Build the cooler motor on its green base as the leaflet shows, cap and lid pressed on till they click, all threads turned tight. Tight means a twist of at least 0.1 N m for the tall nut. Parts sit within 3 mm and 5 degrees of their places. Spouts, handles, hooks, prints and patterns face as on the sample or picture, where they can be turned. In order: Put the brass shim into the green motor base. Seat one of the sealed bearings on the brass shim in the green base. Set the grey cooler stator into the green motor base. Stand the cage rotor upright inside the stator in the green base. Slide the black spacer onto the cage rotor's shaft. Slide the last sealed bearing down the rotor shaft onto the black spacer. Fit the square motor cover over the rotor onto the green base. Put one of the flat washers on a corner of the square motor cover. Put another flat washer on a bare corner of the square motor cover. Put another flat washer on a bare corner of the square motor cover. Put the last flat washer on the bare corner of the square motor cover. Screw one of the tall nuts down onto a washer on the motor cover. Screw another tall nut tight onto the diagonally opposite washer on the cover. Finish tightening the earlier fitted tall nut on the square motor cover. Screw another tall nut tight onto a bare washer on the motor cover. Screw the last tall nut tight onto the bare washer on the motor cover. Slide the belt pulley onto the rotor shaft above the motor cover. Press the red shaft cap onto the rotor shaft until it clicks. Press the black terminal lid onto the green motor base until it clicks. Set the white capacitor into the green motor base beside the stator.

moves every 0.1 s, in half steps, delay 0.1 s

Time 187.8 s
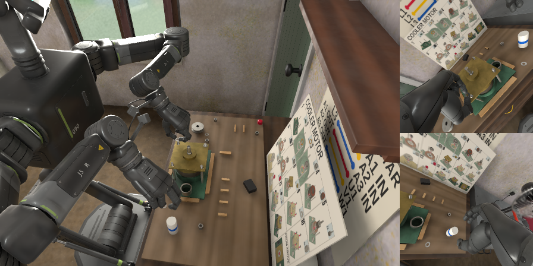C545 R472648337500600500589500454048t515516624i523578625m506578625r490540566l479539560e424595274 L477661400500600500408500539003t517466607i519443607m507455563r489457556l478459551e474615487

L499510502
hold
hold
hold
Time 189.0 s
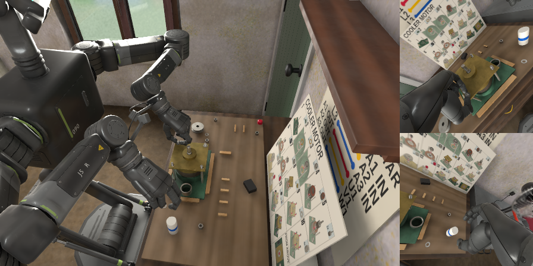C545 R472648337500600500589500454048t515516624i523578625m506578625r490540566l479539560e424595274 L477665400500600500408500539003t518466607i519442608m507455562r489457556l478459551e474617487

Lt500502500
Lt500503500i500498500
Lt500504500i499495500m500501503r500501502l500501501
Li499495500m500501506r501503503l501503503
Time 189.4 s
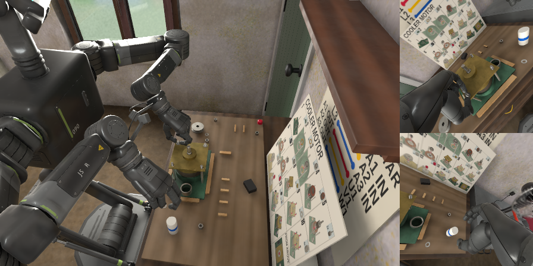C545 R472648337500600500589500454048t515516624i523578625m506578625r490540566l479539560e424595274 L477665400500600500408500539006t518468606i518441608m507455562r489457556l478459551e473617487

Lt500501500r500502506l501502505
Lm500500506r500501504
L500486500m500500506r500500503
L498474499r500500502l500499503
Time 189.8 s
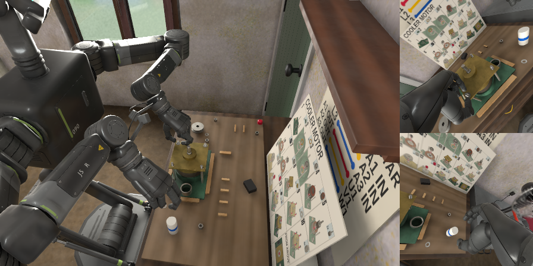C545 R472648337500600500589500454048t515516624i523578625m506578625r490540566l479539560e424595274 L477665400500600500408500539009t518470606i518436608m507456570r490460561l479461556e473617487

L498466499m500501503r500500502l500500504e502474499
L498470501r500500502l500500503
L499478502r500500502
Lr500500502
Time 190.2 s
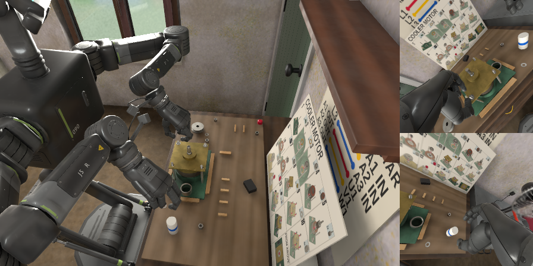C545 R472648337500600500589500454048t515516624i523578625m506578625r490540566l479539560e424595274 L477659400500600500408500539009t518470606i518436608m507457574r490460564l478461559e474613487

Lr500500502
hold
Lm500500501
R498496499500496500500 L501490504500496500500t500501500i500499500
R498490499500488500500 L503476509500486500500
